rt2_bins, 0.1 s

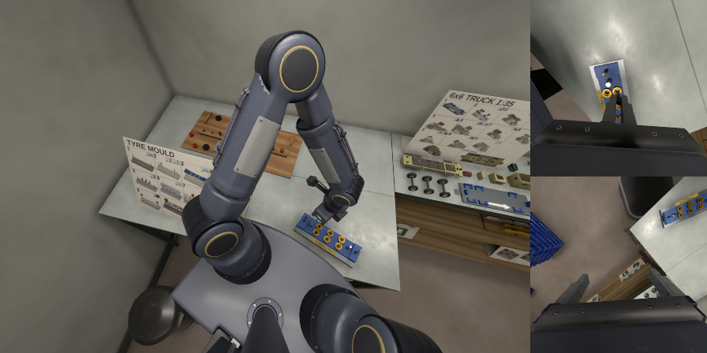R 331 -431 1157, 1 0 -100, 29 96 0, 110. L 313 -4 898, 0 1 -100, 96 -27 -1, 8. Base. Head 35 61. Camera 25 35 1577, 39 27 -88, 57 -82 0

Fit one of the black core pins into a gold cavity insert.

0 128 128 128 128 128 128 0 127 125 118 128 128 128 254 128 128 128 128 128
